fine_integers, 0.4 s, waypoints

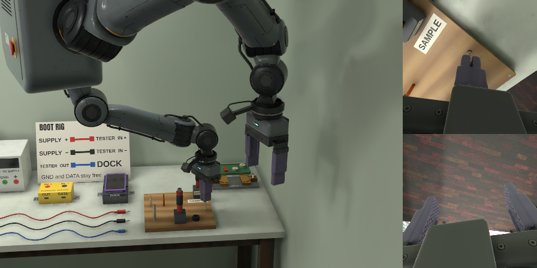R 350 -404 410, 0 0 -100, 0 -100 0, 94. L 481 138 63, 0 0 -100, 16 -99 0, 2. Base. Camera -292 -1397 948, 41 84 -36, 90 -44 0
35001,-40376,40991,-31414,-1,-3,9400,48069,13770,6289,-31290,-2579,-39,215,0,0,0

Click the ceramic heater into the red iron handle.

34997,-40375,40993,-31414,-2,-2,9400,44183,12543,16600,-31271,-2580,23,8,-1,-1,-2
